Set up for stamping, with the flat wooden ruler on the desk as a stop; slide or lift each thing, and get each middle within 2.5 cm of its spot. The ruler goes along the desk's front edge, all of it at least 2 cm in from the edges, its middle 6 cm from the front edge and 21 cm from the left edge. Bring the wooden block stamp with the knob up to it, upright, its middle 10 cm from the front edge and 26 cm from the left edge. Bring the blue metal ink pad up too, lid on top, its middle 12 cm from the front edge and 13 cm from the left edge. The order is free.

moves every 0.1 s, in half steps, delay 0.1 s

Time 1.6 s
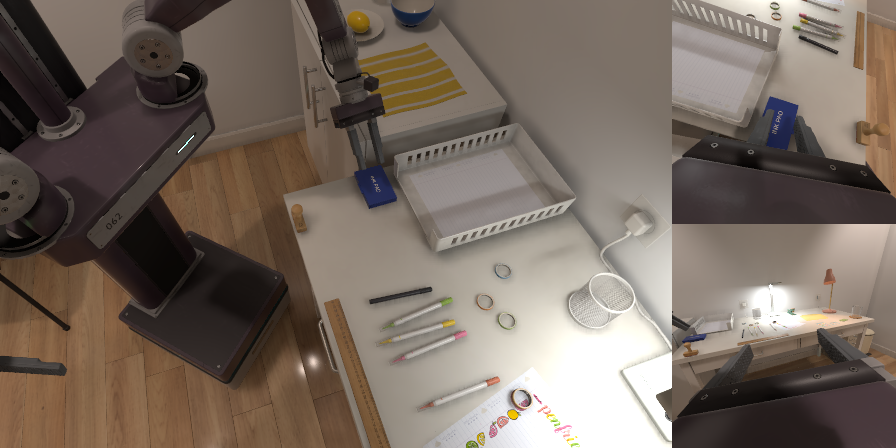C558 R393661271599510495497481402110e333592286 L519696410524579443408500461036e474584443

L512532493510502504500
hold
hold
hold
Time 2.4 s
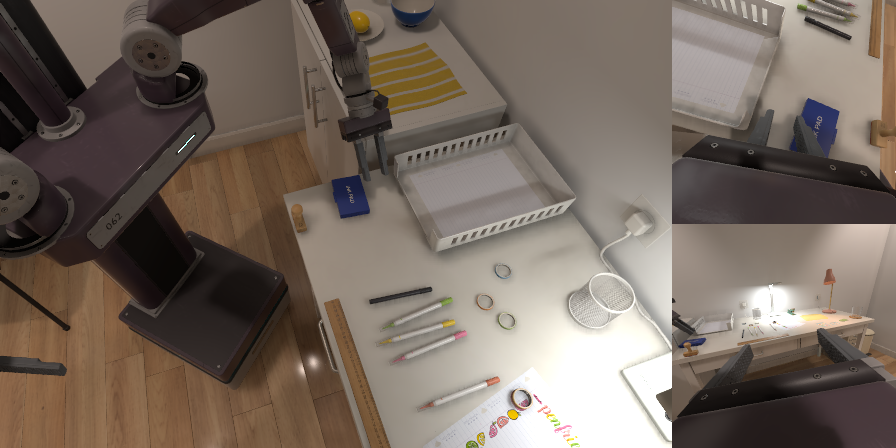C558 R393661271599510495497481402110e333592286 L521702408522583448408500462036e478589438

hold
L484500493500504500500
L466502486500508500500
L449502475500512500500
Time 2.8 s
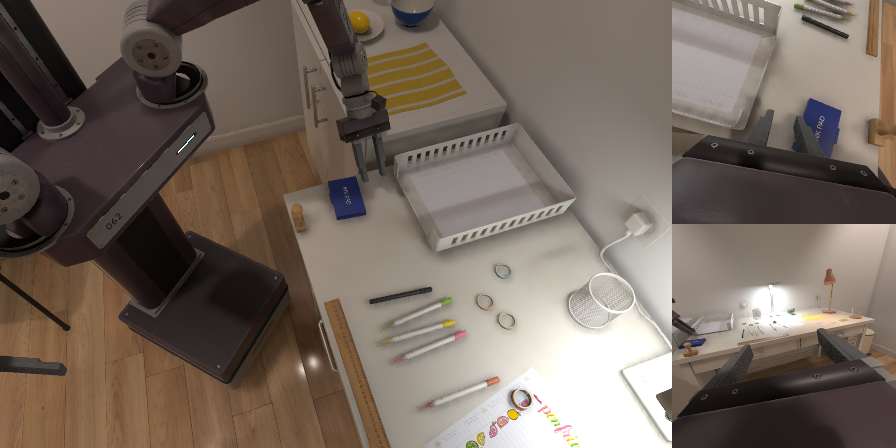C558 R393661271599510495497481402110e333592286 L519702407521583448407500463036e478589438

L443506471500514500500
L459518473501512502500
L482528477
L497528486
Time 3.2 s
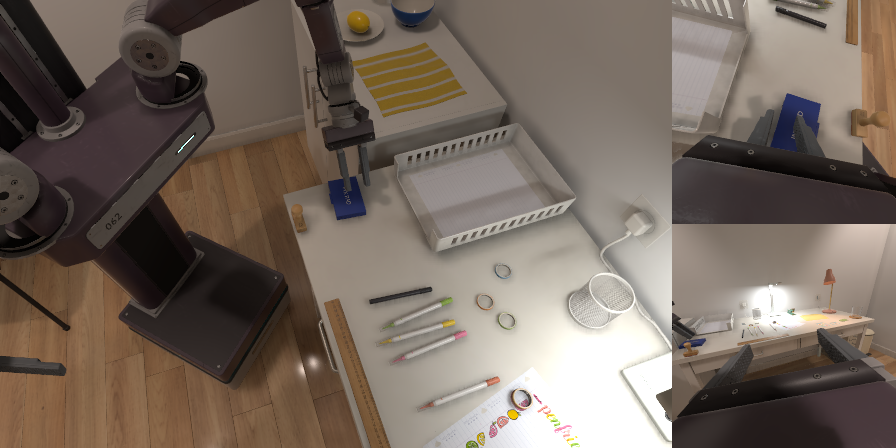C558 R393661271599510495497481402110e333592286 L510705402516583447404500471036e478587436

L502522495
hold
L500506500
hold
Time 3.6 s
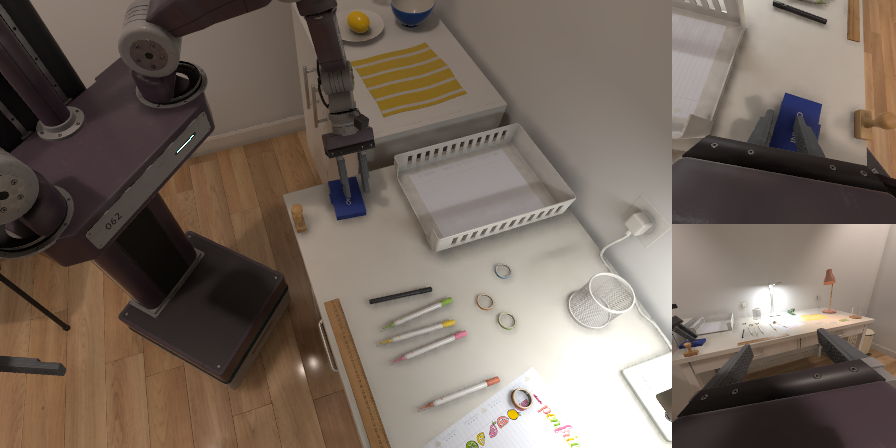C558 R393661271599510495497481402110e333592286 L510708400516583446404500471036e479591435

hold
L496484500
L488468498
L477480492
L469508487
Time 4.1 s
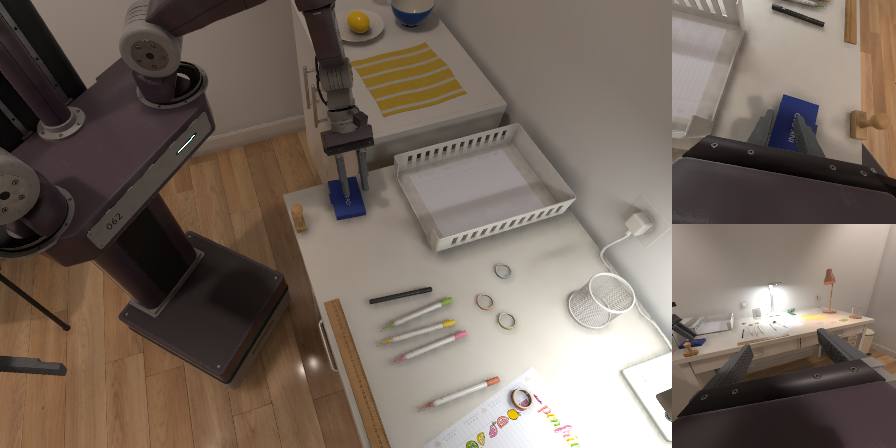C558 R393661271599510495497481402110e333592286 L509704400516583447404500471036e478588434

L478524489
L493526494
L501516497
hold
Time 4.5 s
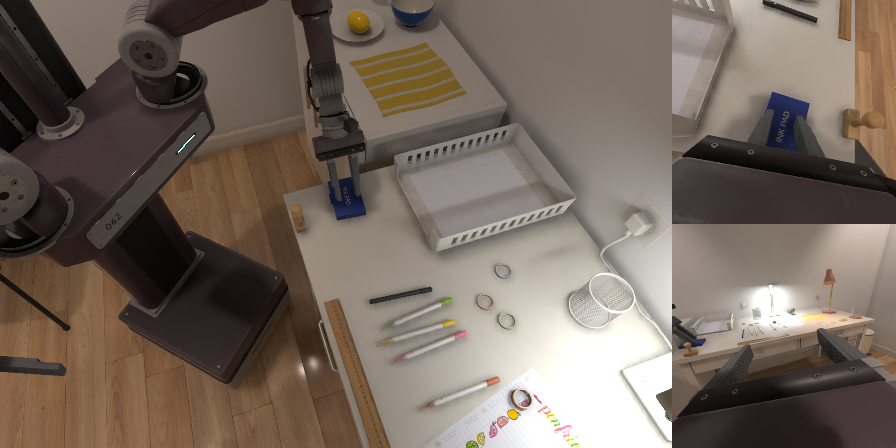C558 R393661271599510495497481402110e333592286 L504708398516583446404500471036e479589433

hold
hold
L498506479500496500500
L498504458503492501500
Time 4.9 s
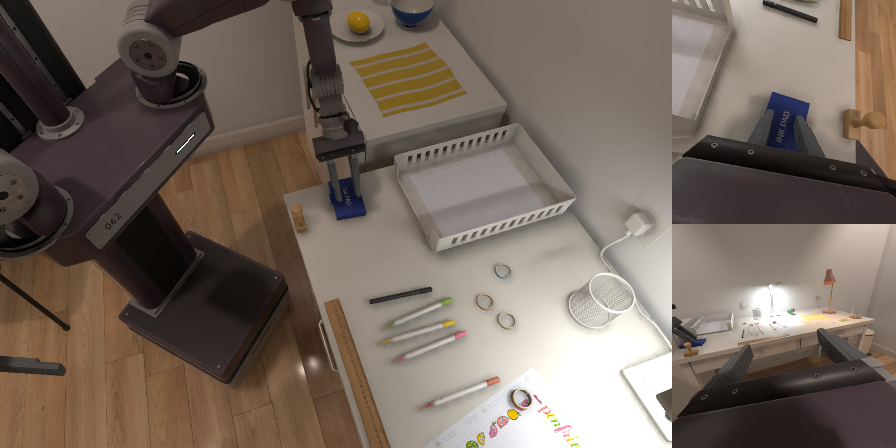C558 R393661271599510495497481402110e333592286 L504708398516583446404500471036e479590433

L498504442503492501500
L499504438503490501500
L498504442501490502500
L498504453501492502500
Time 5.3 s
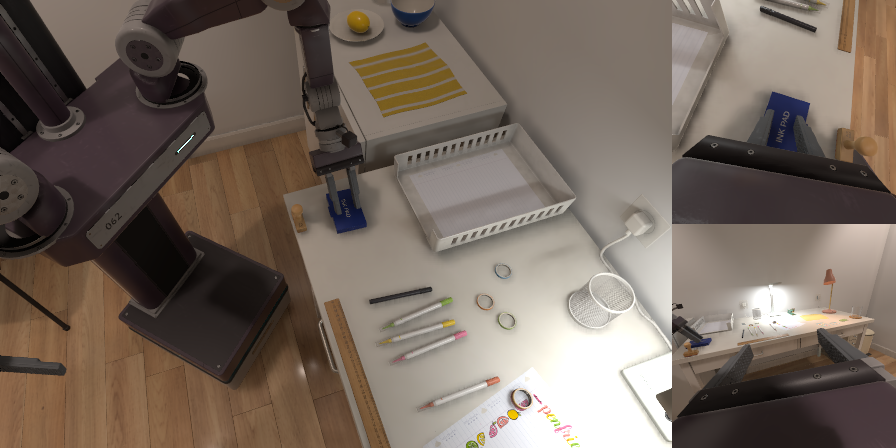C558 R393661271599510495497481402110e333592286 L504708387519584449406500465036e479588423

L499504475
hold
L501504497
hold
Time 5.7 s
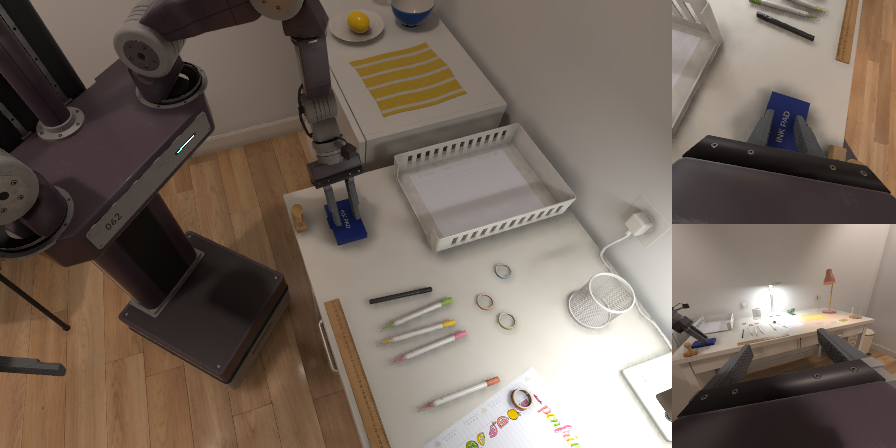C558 R393661271599510495497481402110e333592286 L504708381521584450408500462036e478588417

L501500497
L501482497
L501458493
L502434473
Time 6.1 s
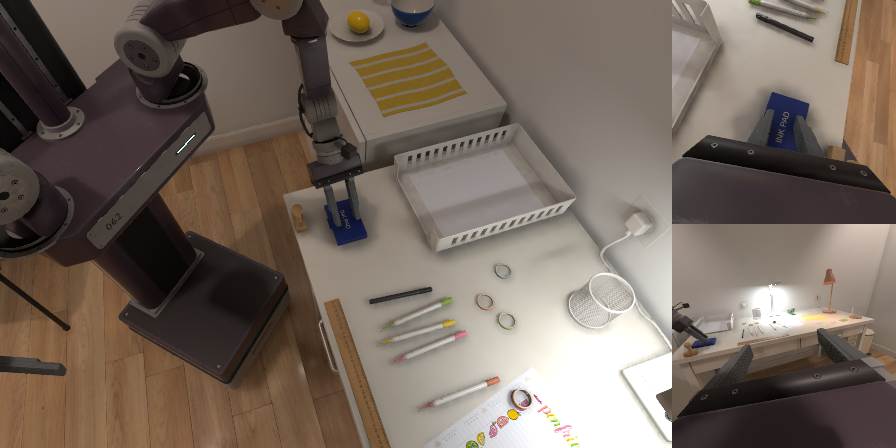C558 R393661271599510495497481402110e333592286 L504706380520584450407500462036e477587416

L502422452
L503428432497502499500
L501440418497504499500
L503462406
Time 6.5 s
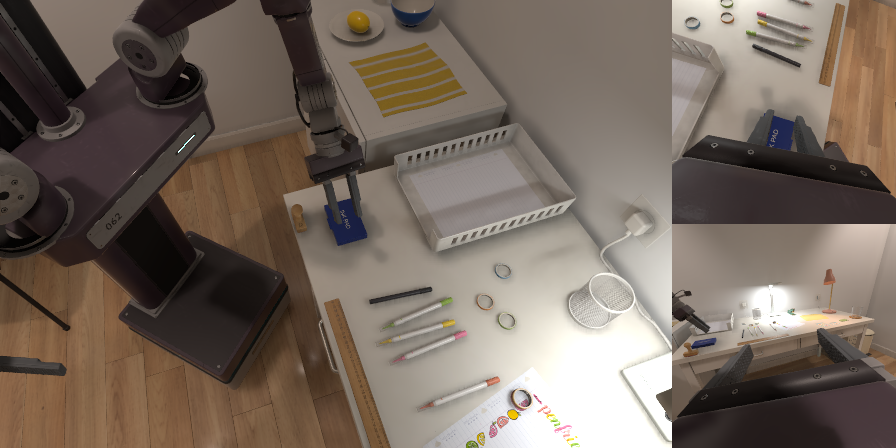C558 R393661271599510495497481402110e333592286 L504691371521584450407500462036e469575411

L505482399498504501500
L503494395
L503496393497502499500
L503498393497502499500
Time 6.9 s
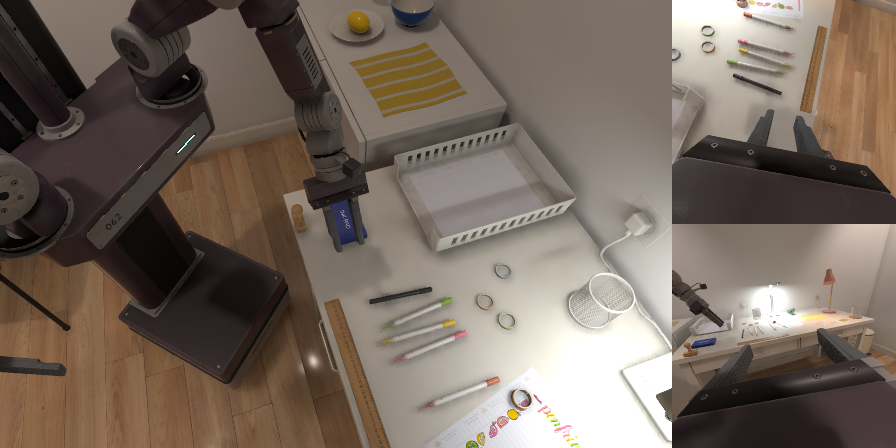C558 R393661271599510495497481402110e333592286 L504686349519584449407500465036e463574399

L503500395497504499500
L504504397
L506512396497502499500
L507526400497502499500
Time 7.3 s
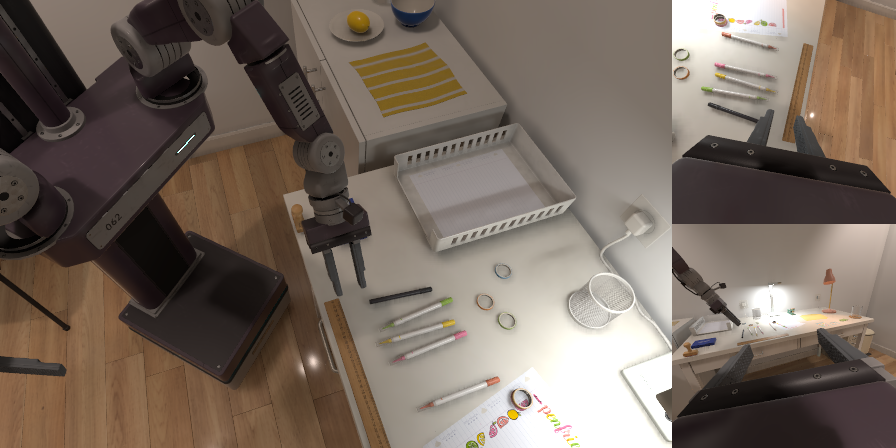C558 R393661271599510495497481402110e333592286 L504687326519584448406500466036e461581387

L509540404497504499500
L511552414
L510558427497502499500
L509550447
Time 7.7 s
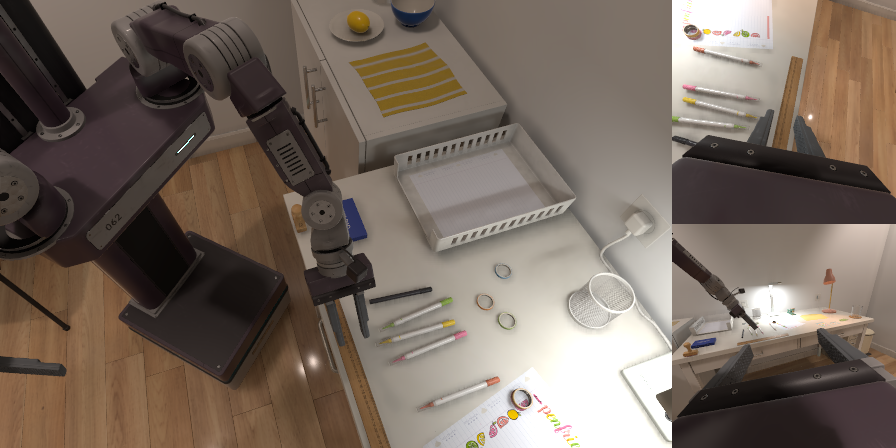C558 R393661271599510495497481402110e333592286 L506695305517583448405500468036e461597376

L507536465
L504518483
L503506497497500499500
hold
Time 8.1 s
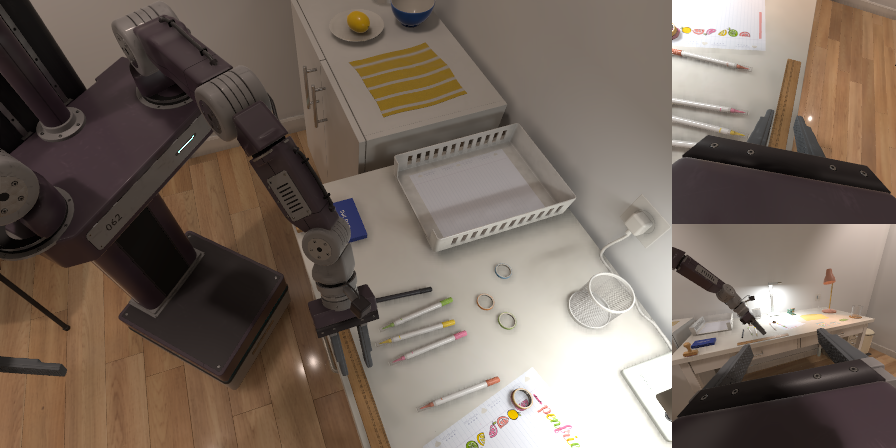C558 R393661271599510495497481402110e333592286 L507703296517583447405500469036e460610372

L501500502
L499500503500500500511
R499498503
hold
